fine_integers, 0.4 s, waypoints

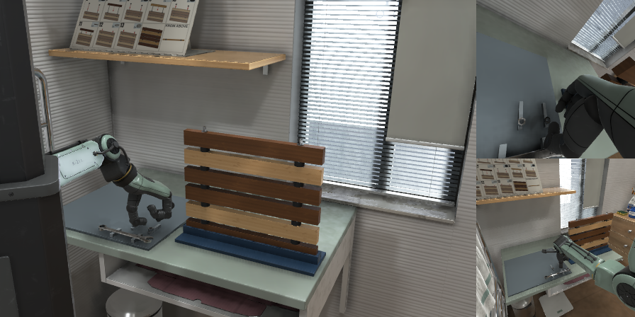R 396 -329 779, 0 0 -100, 19 -98 0, 12, tips 22 34 129, 23 78 131, 8 53 89, -13 48 80. Base. Camera -745 -151 1342, 89 -33 -31, -34 -94 1
39571,-32928,77880,31256,3050,44,1177,2212,3436,12919,2319,7795,13089,833,5252,8920,-1332,4846,7957,0,0,0

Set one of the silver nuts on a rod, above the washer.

40122,-32803,75916,31269,2939,65,553,2212,3837,12919,2422,7266,13091,832,5274,8879,-1330,4857,7917,1,10,-6
